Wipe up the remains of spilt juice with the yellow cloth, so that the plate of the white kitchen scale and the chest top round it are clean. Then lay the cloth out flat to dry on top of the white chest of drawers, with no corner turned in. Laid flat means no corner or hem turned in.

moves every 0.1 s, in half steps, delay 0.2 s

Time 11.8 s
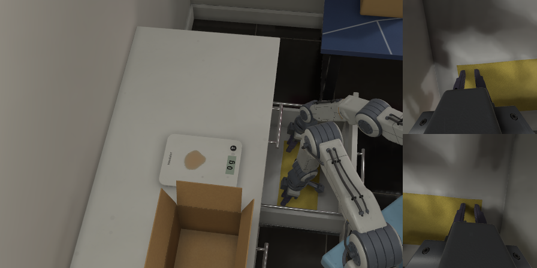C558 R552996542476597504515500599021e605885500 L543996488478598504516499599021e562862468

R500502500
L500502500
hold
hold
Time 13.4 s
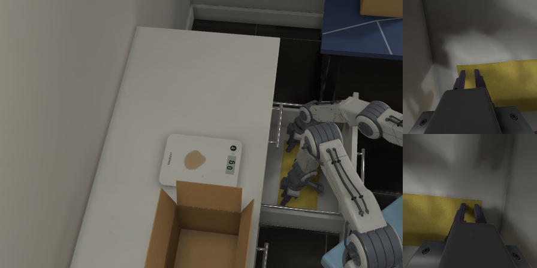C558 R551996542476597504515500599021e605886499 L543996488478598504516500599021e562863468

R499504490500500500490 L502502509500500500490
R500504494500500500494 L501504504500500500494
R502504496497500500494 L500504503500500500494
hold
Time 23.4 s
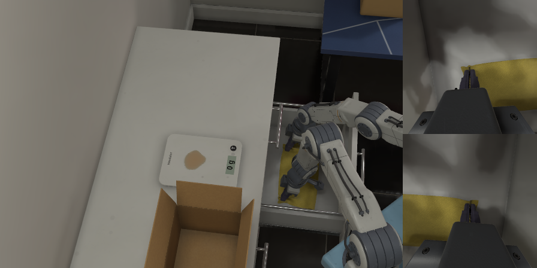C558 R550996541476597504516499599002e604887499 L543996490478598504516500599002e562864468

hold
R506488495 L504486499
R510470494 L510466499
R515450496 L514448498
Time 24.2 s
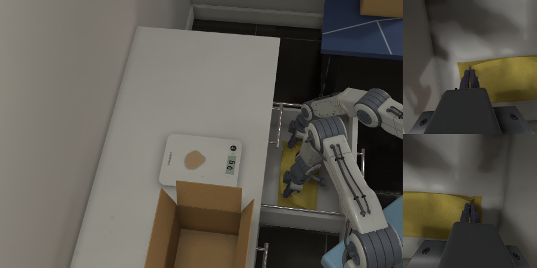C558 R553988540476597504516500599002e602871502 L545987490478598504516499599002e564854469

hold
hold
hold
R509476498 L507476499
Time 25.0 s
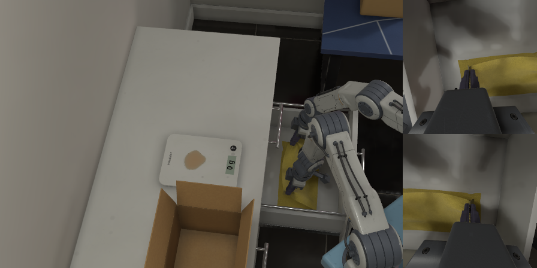C558 R555980539476597504516500599002e602861503 L548980490478598504516499599002e566847468

R542374491 L540376492
R540374492 L540376492
R538372492 L538376492
R533372493 L533374493
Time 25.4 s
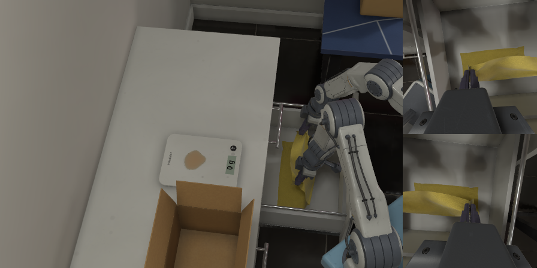C558 R562959538476597504516500599002e606837503 L555958489478598504516499599002e572826464

R527370495 L527372495
R523370496 L523370496
R517370499 L517370496
R512370498 L513370497
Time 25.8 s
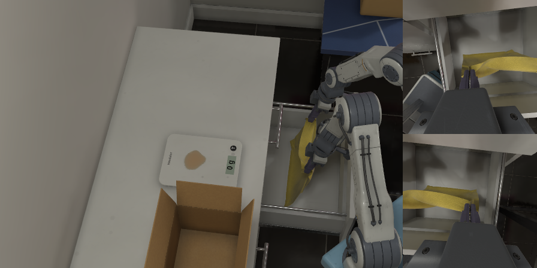C558 R567936537476597504516500599002e613818499 L560936488478598504516499599002e577808453

R507368499 L509370498
R504368499 L504368499
R502368499 L500368500
R499368498 L500368500
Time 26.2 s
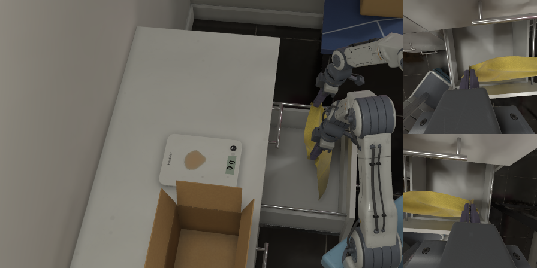C558 R569913537476597504516500599002e620804491 L562913487478598504516499599002e580793439

R499368498 L499368498
R499368496 L497368497
R498368494 L496368495498502501500
R497368490501502502500 L494368492
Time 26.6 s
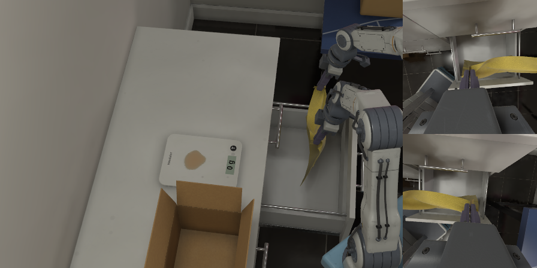C558 R569890537476597504516500599002e626794484 L562890487479598504516499599002e581784425

R498368486500504503500 L491368486500504500500
R499368480501506504500 L489370481500506500500
R498370476501508504500 L485370476500508500500
R497372469502508506500 L481372471499508498500
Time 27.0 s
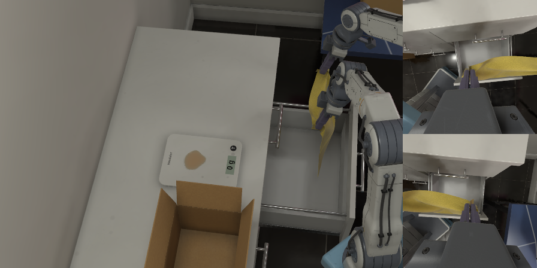C558 R569867534475597505518500598002e631788477 L560867485479598505518499598002e582780414

R495374463504510507500 L477374467499510498500
R495376457502510509500 L476376462499510498500
R495380457502512509500 L476382462500512500500
R497400463501510507500 L480400467500510500500
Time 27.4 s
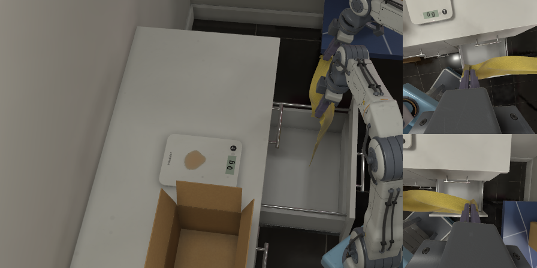C558 R568844528471595508523499597002e636783469 L557845480480598506524499597002e582777404

R497424471502508506500 L484426474
R499458483 L491458486
R499482493
L499496498
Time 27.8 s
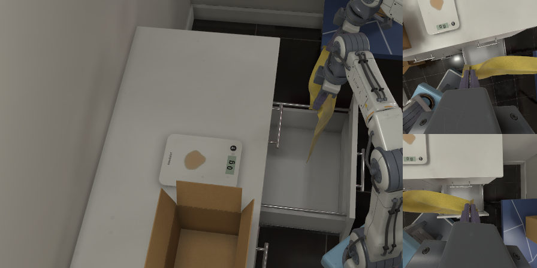C558 R567830523468594511528498596002e639781464 L554830475480598507528499596002e582776400

L500500500500502500500
hold
L500500500
hold
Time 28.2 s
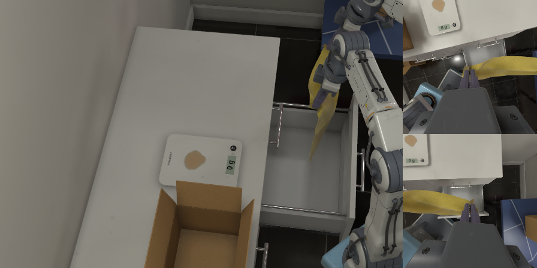C558 R567829523468594511528498596002e639781464 L554829475480598507529499596002e582776400

hold
hold
hold
R500498500
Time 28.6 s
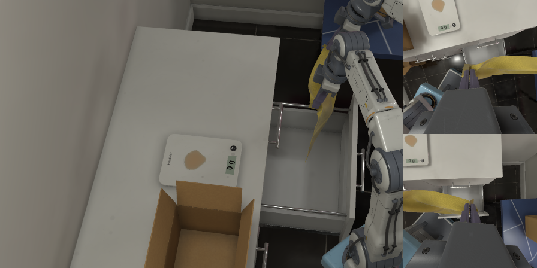C558 R567829523468594511528498596002e639781464 L554829475480598507529499596002e582776399

hold
hold
R500500500
hold
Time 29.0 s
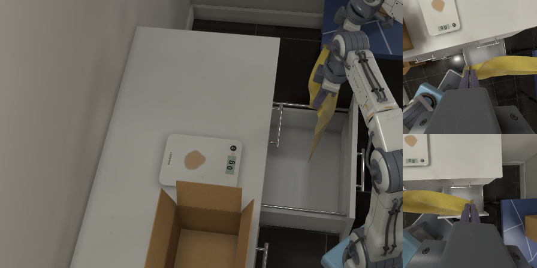C558 R567829523468594511528498596002e639781464 L554829475480598507529499596002e582776400

hold
hold
hold
hold
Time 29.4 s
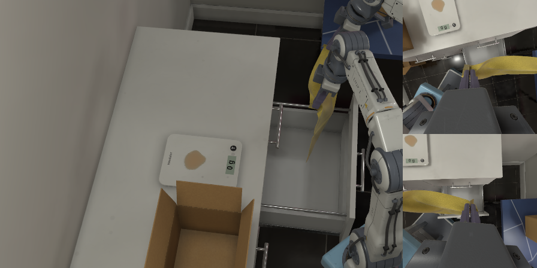C558 R567829523468594511528498596002e639781464 L554829475480598507529499596002e582776400

hold
hold
hold
hold
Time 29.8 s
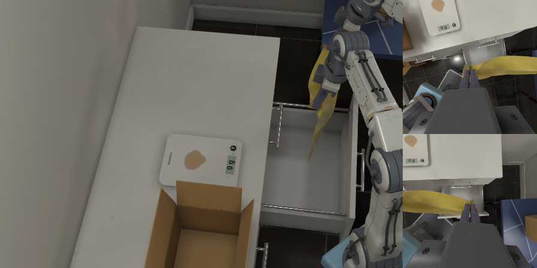C558 R567829523468594511528498596002e639781464 L554829475480598507529499596002e582776400

hold
hold
hold
hold
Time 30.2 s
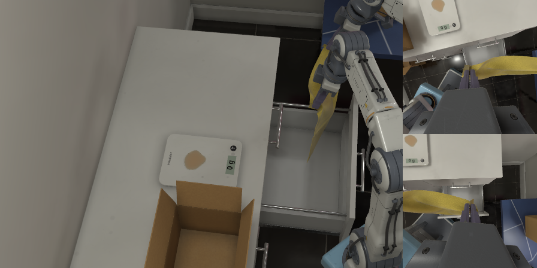C558 R567829523468594511528498596002e639781464 L554829475480598507529499596002e582776400

hold
hold
hold
hold
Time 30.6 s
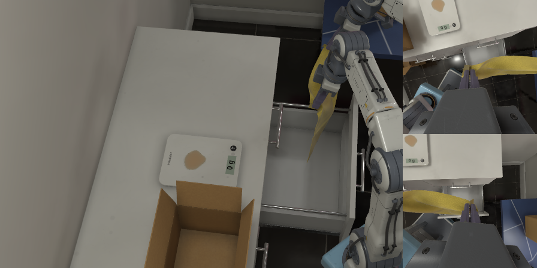C558 R567829523468594511528498596002e639781464 L554829475480598507529499596002e582776400

hold
hold
R484508490497504500500 L478508490498502501500
R465516477497506500500 L454516479496506501500
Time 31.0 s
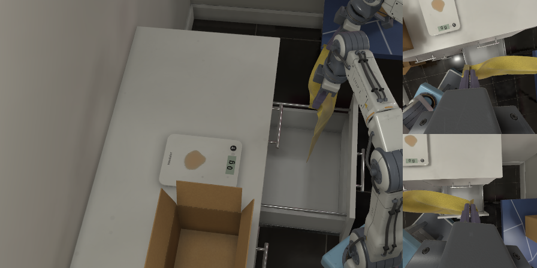C558 R567829523468594511528498596002e639781464 L554829475480598507529499596002e582776400

R440528459494510500500 L421528465496510501500
R425536448494514500500 L401536458493514501500
R416542440493516501500 L388540451493516501500
R412542439494516502500 L384542449491516502500
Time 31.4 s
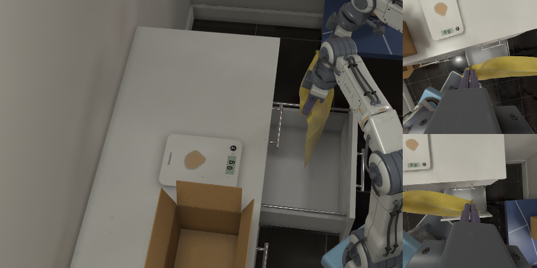C558 R559833517469594510533501594002e635782464 L542834470480598505533502594002e581776398

R413542437493516501500 L384542446493516504500
R412540436493516501500 L384542446493516504500
R412540436491516502500 L382540447494516502500
R409542436491516502500 L382540447493516501500
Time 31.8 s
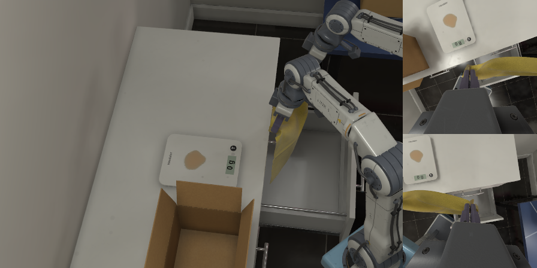C558 R544841506470595509543505590002e626785463 L522841461480598503543506590002e577777399

R409542436493516501500 L382540447491516502500
R409542436493516501500 L384542449491516502500
R410544437494514502500 L383544452493516504500
R408546444494514505500 L384546459494514502500
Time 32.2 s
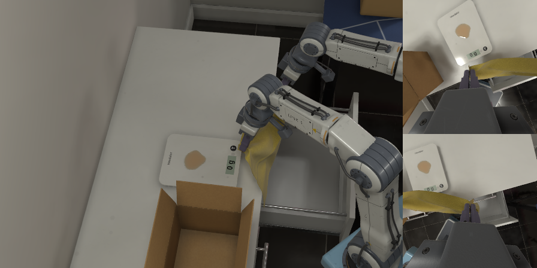C558 R528848495470595508551509586002e615791462 L502848452480598500551510585002e569778403

R407552461496512508500 L389552474494512502500
R409556480500508513500 L397558490496510501500
R416560503503506516500 L407560508
R423558518504502517500 L417558520
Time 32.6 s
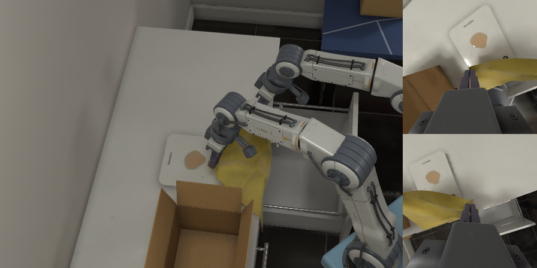C558 R512857487467594508557513581002e603800461 L482857447480598499557513581002e556783408

R427556525505502519500 L424556525500502503500
R428550524505502519500 L425554526
R431542514504506517500 L423544520501506502500
R433534504503508516500 L421536515500508500500
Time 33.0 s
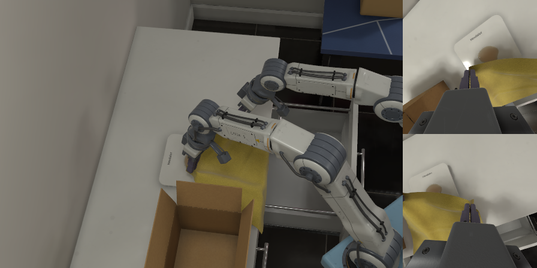C558 R498867491458590512557516581002e596809462 L468867450479598499559514580002e543791414

R438520495500512516500 L423522508498512501500
R451510494497514515500 L431512511498516501500
R478502514496514511500 L460504531498516501500
R508500538495512510500 L490500553500514500500
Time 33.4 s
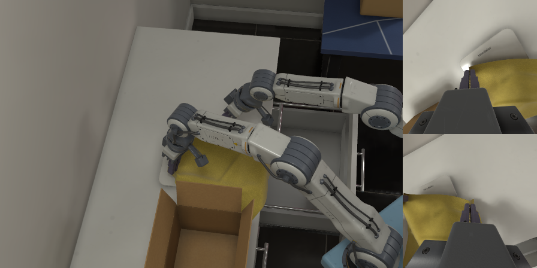C558 R488871491450586515560521577002e590817462 L455872452479598499564514576002e532801418

R523498552496510508500 L506500569501514502500
R520498549496512508500 L500498565501514504500
R491498523496512508500 L474500540502514509500
R466500497496512508500 L449498514503514513500
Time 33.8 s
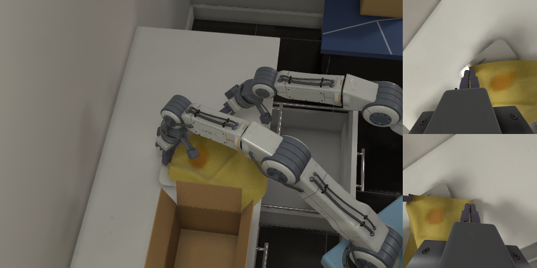C558 R489871498447583516564526572002e593814465 L453872462479598501570514570002e529807423

R462500493496512508500 L448498510504514515500
R478500505496512508500 L462498524506514516500
R507498530496510508500 L493498548506512516500
R526498543496510508500 L512498558506512516500
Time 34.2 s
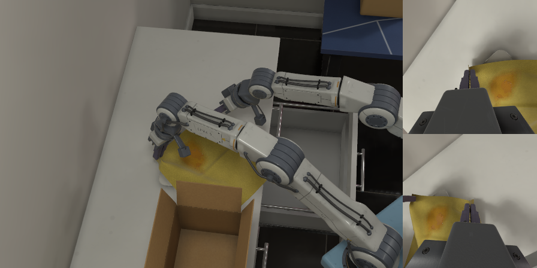C558 R484871498444581519568531567002e590818465 L446872466471596505574518564002e527811424

R521498540495510507500 L507496557507512515500
R499498527495512507500 L483496545509514514500
R470500507495512507500 L455498530509516514500
R457498499495512507500 L443498519507516512500
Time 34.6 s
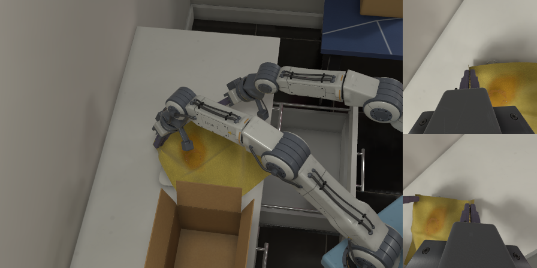C558 R487871504442579520570536562002e593815467 L446872475463592512577523560002e530809426

R481500508495512507500 L469498529509516511500
R517500530497512505500 L505500546508514509500
R543498545497510505500 L534496563509512511500
R544498546495510504500 L534498565509512511500
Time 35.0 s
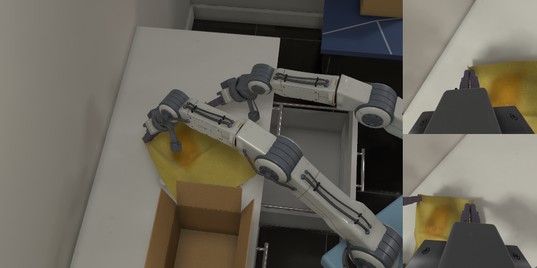C558 R483871506441577522573540556002e591819468 L440872480459589520581525553002e527813427

R513500531494510502500 L501500551509514511500
R478500514494512502500 L467500536510516512500
R468502509494512502500 L456502532510516512500
R485504513494512502500 L473500536510514512500
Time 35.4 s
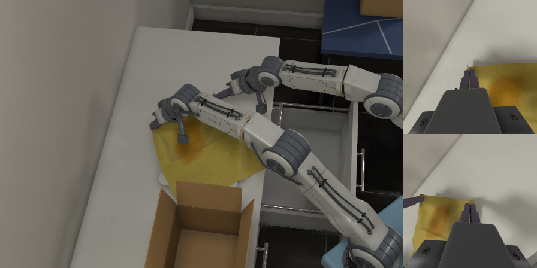C558 R487871512440577523575543550002e593817470 L442871490455585528583528548002e529812429

R519502526495510504500 L509500548507512512500
R540504535497510503500 L534502553503510510500
R541502536494510502500 L535502554503510510500
R526504533494512502500 L517502554503512510500
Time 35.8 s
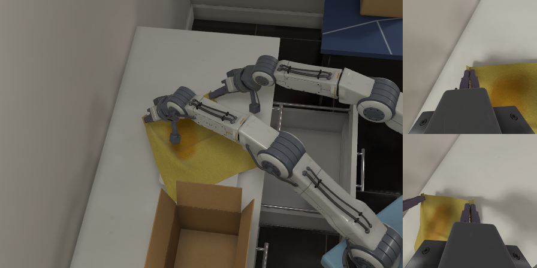C558 R487872516441576525578546543002e593818471 L441872497452580535584532543002e530813431

R491506523493512501500 L482504547505514512500
R469506516496514501500 L461504541504514515500
R486506514494512500500 L480504538504512515500
R522504520494512500500 L518504543505512512500
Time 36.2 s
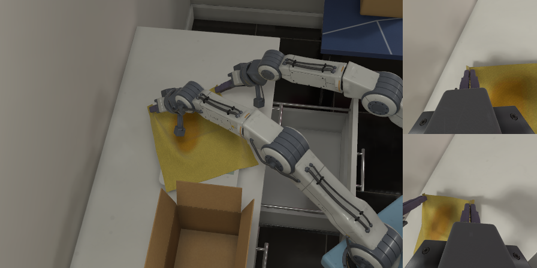C558 R488872521442577526580548536002e592821474 L440872506449576541585537538002e529817434

R556502529494510500500 L551500548503510510500
R565504531494508500500 L560502546501508507500
R558504525496506498500 L554502536501506504500
R544500518496504498500 L540500526501504504500
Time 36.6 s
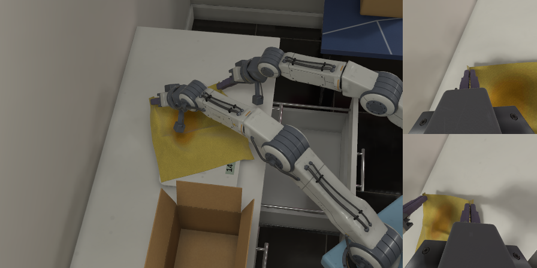C558 R494873525444578528582549529002e596816475 L445873513447572545585541533002e533815436

R525500508 L523502515501504502500
R511500504499502498500
hold
L501498502500500500500
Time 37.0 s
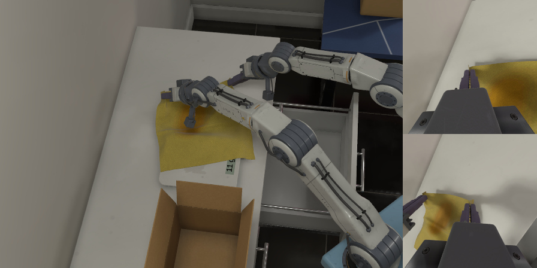C558 R500873527445579527583549527002e599812475 L450873517447571547585543531002e535813437

L500498500
hold
hold
R502500509497504497500 L502500514497504500500
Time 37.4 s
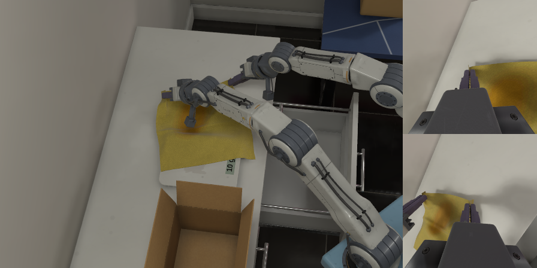C558 R500874527445579528583548527002e599812475 L451873517447571547585542531002e535813437

R506502516492508494500 L504502533496510501500
R515504527488514489500 L511506556494516500500
R523504530486520486500 L520506570494520500500
R536504533486522486500 L533504577495520504500
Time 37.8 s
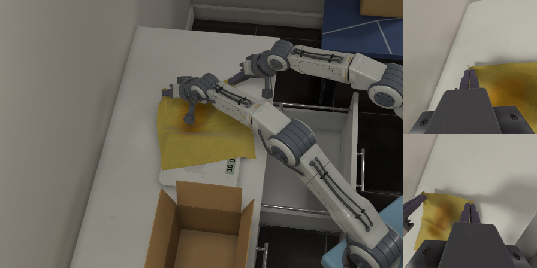C558 R501874529449582527586547522002e597815477 L451873522449572548586543527002e534817439

R548506532486522486500 L548504575497520505500
R560506533485520489500 L557502570501520507500
R563506531485520489500 L561504569501520507500
R562506534488518489500 L561504566505518509500
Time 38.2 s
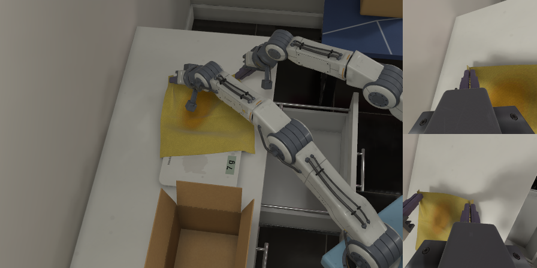C558 R508875535459588525591541506002e597819481 L458874535454572552588546515002e536824446

R558506535492518491500 L561504566508516509500
R556508539495514494500 L559504563512514511500
R552506537497512497500 L553504560513512512500
R544506534499510498500 L545504551513510512500
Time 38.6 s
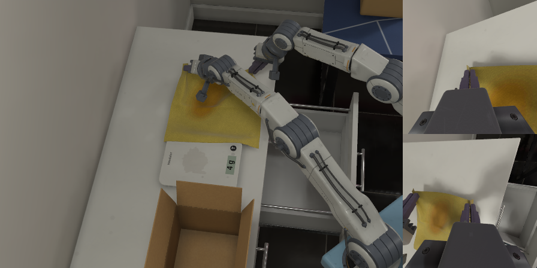C558 R518876541466591524593536495002e600817484 L469875546455567559586550508002e540824449

R531504524500508500500 L532502538511508509500
R513506515 L515500521
R501510507 L501500510
R493518504 L493502504
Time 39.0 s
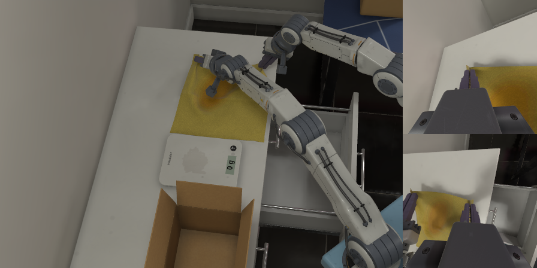C558 R524877546468591525593536490002e603814486 L475875553455560566583555507002e543823451

R488520502 L487502503
R486518502 L486502502
R484518503 L483506501
R484514503 L484508500
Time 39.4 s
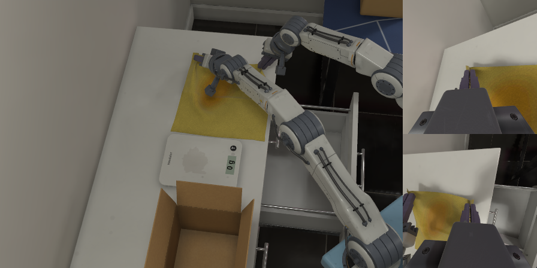C558 R523880547468591525593536490002e602817486 L473876554455560566583555507002e542826452

R486510502 L486510502
R490506503 L491518502
R495502507 L496524501
R500502513 L500522506
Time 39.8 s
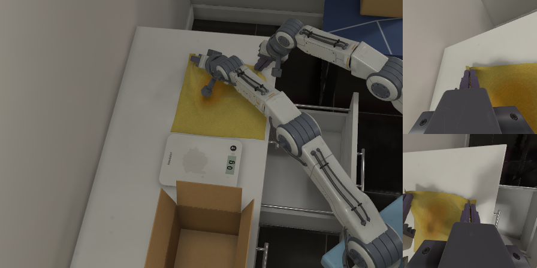C558 R520882547468591525593536490002e600821487 L471878554455560566584555507002e541829452

R504500517 L501514510
R505500519 L502508514
R503500516 L503502513
R501500510
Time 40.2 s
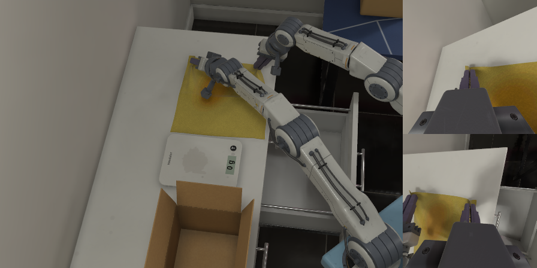C558 R521882550468591525593536490002e600824489 L471881556455560566584554507002e540833454

L501500504
hold
hold
hold
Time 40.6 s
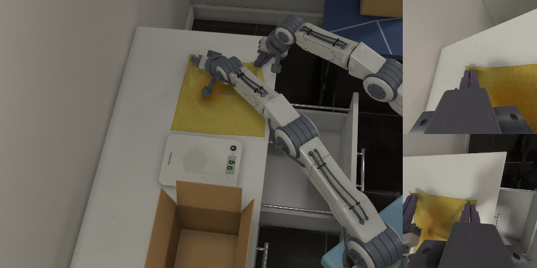C558 R521882551468591525593536490002e599825490 L471881557455560566583555507002e541834454

hold
R500498500500500500524 L500498500500500500524
hold
R500496500 L500494500
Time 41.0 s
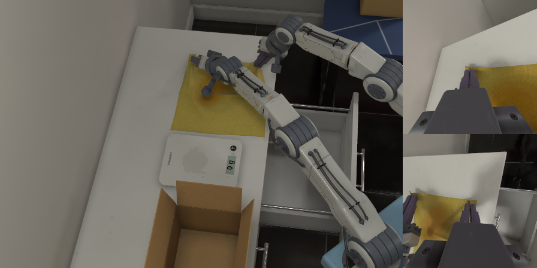C558 R521882551468591525593536490013e599825490 L471881557455560566583555507014e541834454

hold
R500496500 L500492500
R502494499 L500490500
R503482497 L502480496
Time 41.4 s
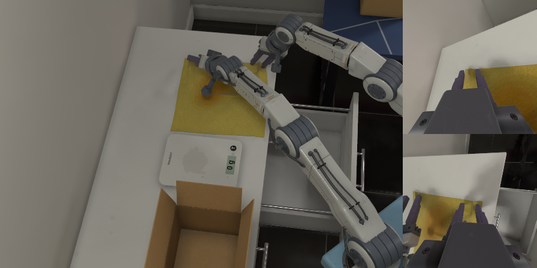C558 R521882551468591525593536490026e599825490 L471880557455560566584555507026e541834454

R508468494 L505468490
R512450490500498500500 L511452483502498499500
R520438486502496499506 L516440473499496496506
R527434482503490497500 L525434455499490490500
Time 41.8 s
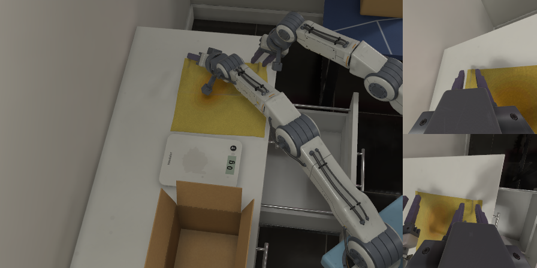C558 R522877550468591525593536490026e600822489 L472875556455560566584554508026e541829453

R533432480506482498508 L534434438497484484508
R537434479507474496500 L542436420495478478500
R539434478509470495505 L549438412494474474505
R540436479510468494500 L549440406494472471500
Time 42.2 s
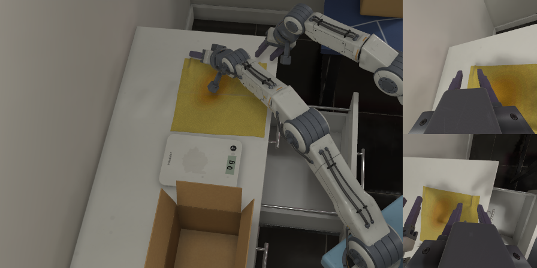C558 R527866547466591525594535500036e606811486 L477864546454564562587548514036e546813446

R542438478510468494504 L551442405494472471504
R542438478510468494500 L551440405494472471500
R540438476509468492504 L551440405494472471504
R539436478509468492500 L551440405494472471500
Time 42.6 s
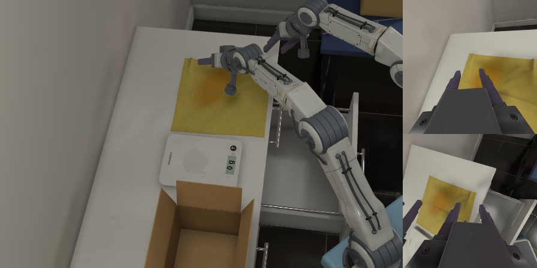C558 R534855543465591524593531520045e613801481 L486854530457574552590533528045e554798436

R539436478510468494505 L551440405494472471505
R540436476510468494500 L551440405494470471500
R540436476510468494504 L549440403494470471504
R540438476510468494500 L548442405494470471500
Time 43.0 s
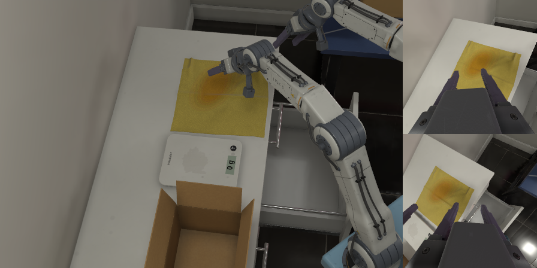C558 R541844539464590523588525540054e619794477 L495843513462582543588519542054e560788425

R540440479510468494500 L548442408494472471500
R534448482508474494500 L542450423495478475500
R525462487505480496500 L532462442496484483500
R512478493503488497500 L517480467497490490500
